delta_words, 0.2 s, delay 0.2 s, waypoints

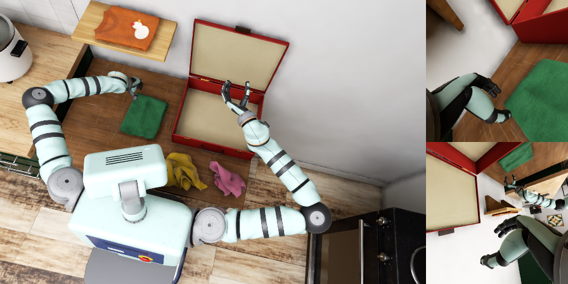R 183 786 545, 9 -34 93, -84 47 26, 52, tips 13 7 105, 18 72 105, 3 72 105. L -216 1152 719, -1 100 -4, -40 -4 -92, 39, tips 13 -13 104, 18 -65 105, 3 -65 105. Base. Camera 2036, 11 92 38, 99 -12 0

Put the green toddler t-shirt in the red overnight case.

R right 30 down 70 tipnear 30 cw 22 tipleft 53 close 1t500501500i500500500m500500500 L right 0 open 1t500499500i500500500m500500500 B500500500
